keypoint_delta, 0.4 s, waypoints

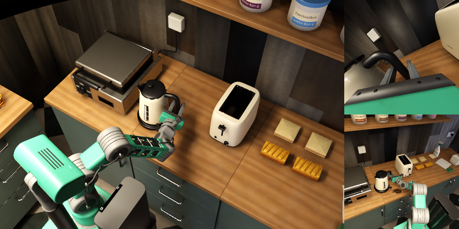R 6 1475 1130, 28 17 95, 88 34 -32, 35. Camera 2510, -1 81 58, 100 2 0

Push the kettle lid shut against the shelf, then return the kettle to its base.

R501511499528511489467488511
